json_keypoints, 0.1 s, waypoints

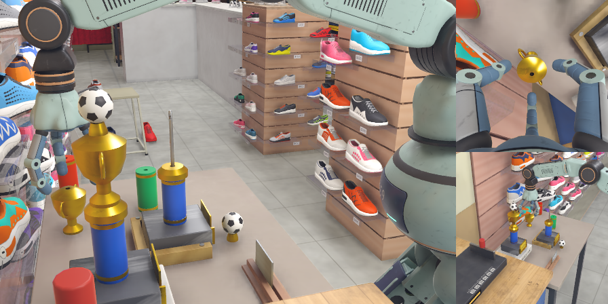R 646 149 100, 0 0 -100, -51 86 0, 72, tips 0 -44 146, 38 22 146, -38 22 146. Base. Camera 362 886 409, 2 -94 -34, -100 -2 0
{"arm": {"points": [646.9, 149.2, 220.3, 670.2, 109.7, 100.2, 622.7, 188.8, 100.4], "thumb": [0.0, -44.1, 146.1], "index": [38.4, 21.8, 146.3], "middle": [-38.4, 21.8, 146.1]}, "base": [0.0, 0.0, 0.000]}

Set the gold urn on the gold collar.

{"arm": {"points": [646.4, 151.6, 194.3, 669.5, 111.1, 74.5, 623.3, 191.4, 74.2], "thumb": [0.0, -44.0, 146.2], "index": [38.9, 21.8, 146.2], "middle": [-39.1, 22.4, 146.0]}, "base": [0.0, -0.2, 0.000]}
